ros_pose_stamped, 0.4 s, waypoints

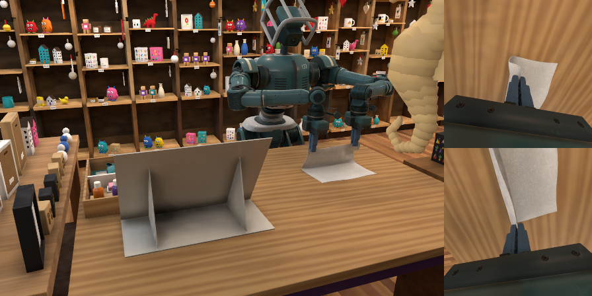R 495 -103 98, -2 0 -100, 100 -2 -2, 2. L 491 96 97, -1 -1 -100, 100 -4 -1, 2. Base. Camera 1626 -850 560, -90 30 -33, 32 95 -1
right_pose: {position: {x: 0.4948, y: -0.1031, z: 0.0976}, orientation: {x: -0.715, y: -0.699, z: 0.007, w: 0.004}}
right_gripper: {position: 0.0023}
left_pose: {position: {x: 0.4913, y: 0.0957, z: 0.0968}, orientation: {x: -0.719, y: -0.695, z: 0.007, w: 0.001}}
left_gripper: {position: 0.0024}
base: {forward: 0.0000, left: 0.0000, turn_left: 0.000}

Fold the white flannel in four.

right_pose: {position: {x: 0.5400, y: -0.1050, z: 0.0802}, orientation: {x: -0.715, y: -0.699, z: 0.006, w: 0.002}}
right_gripper: {position: 0.0000}
left_pose: {position: {x: 0.5339, y: 0.0936, z: 0.0800}, orientation: {x: -0.717, y: -0.698, z: 0.001, w: -0.003}}
left_gripper: {position: 0.0000}
base: {forward: 0.0000, left: -0.0002, turn_left: 0.000}
